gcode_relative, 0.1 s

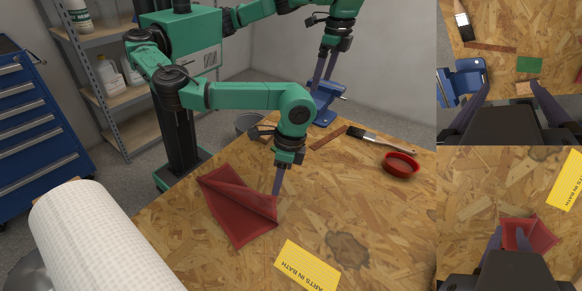R 606 -184 69, 5 -11 -99, 37 -92 12, 26. L 537 127 231, 0 0 -100, 0 -100 0, 80. Camera 743 -539 540, -52 52 -67, 72 69 -2

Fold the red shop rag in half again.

T1 G91 G1 X-2.1 Y2.7 Z-10.4 A0.0 B0.0 C2.1 S26.5
